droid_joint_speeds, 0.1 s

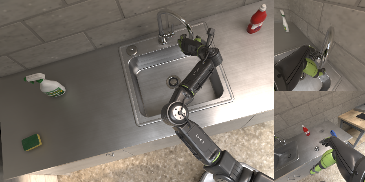R joints 91 39 -41 103 -88 87 -99, 448 -68 1298, -16 73 -66, 99 9 -13, 96, tips 15 -12 123, 21 106 124, 4 106 125, -13 107 122, -28 104 102. L joints -26 117 19 88 57 -72 150, 521 638 1160, 69 27 -68, 38 -92 2, 43, tips 15 -19 124, 21 -76 125, 4 -77 125, -12 -76 122, -28 -77 109. Torso joints 432. Camera -67 350 2363, 18 29 -94, 52 -84 -16

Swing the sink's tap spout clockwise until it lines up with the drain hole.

[0.00, 0.00, 0.00, 0.00, 0.00, 0.00, 0.00, 0.00, 0.000, 0.000, 0.000, 0.000, 0.000, 0.000, 0.000, 0.000, 0.000, 0.000, 0.000, 0.000, 0.000, 0.000, 0.000, -0.16, 0.09, 0.04, -0.14, 0.06, 0.08, 0.02, 0.77, 0.000, -0.029, 0.000, 0.000, 0.035, 0.000, 0.000, 0.030, 0.001, 0.000, 0.033, 0.000, 0.000, 0.035, 0.000, 0.000]
